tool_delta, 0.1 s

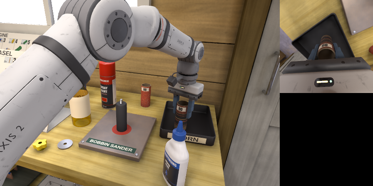R 164 340 587, 0 100 -1, -77 1 64, 44. Camera 418, 1 41 91, 100 -2 0

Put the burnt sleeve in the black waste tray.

R500500507500500500496
